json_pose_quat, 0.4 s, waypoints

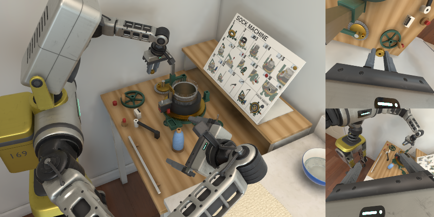R 356 -239 469, -34 81 -48, 66 57 49, 110. L 445 432 189, -18 22 -96, -94 -31 11, 24. Base. Camera 170 -702 1061, 20 69 -69, 96 -28 0
{"right": {"position": [0.356, -0.239, 0.469], "rotation": [0.323, -0.247, -0.824, -0.393], "gripper": 0.110}, "left": {"position": [0.445, 0.432, 0.189], "rotation": [0.034, -0.799, 0.585, 0.138], "gripper": 0.024}, "base": [0.000, 0.000, 0.000]}

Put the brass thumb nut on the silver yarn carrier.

{"left": {"position": [0.439, 0.332, 0.232], "rotation": [0.031, -0.629, 0.770, 0.098], "gripper": 0.000}}
